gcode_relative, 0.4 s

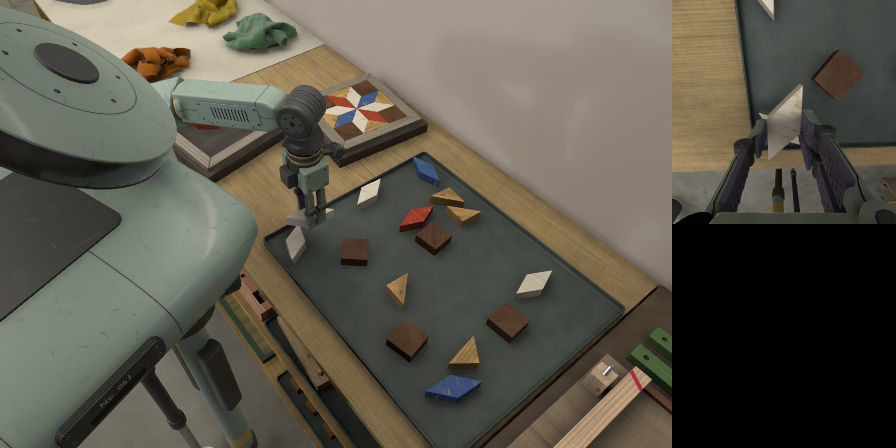R 489 -35 104, 0 -1 -100, -37 -93 1, 38. Base. Camera -64 -473 882, 54 36 -76, 55 -83 -1

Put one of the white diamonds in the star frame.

G91 G1 X38.6 Y89.5 Z0.1 A0.0 B-0.2 C2.6 S28.9
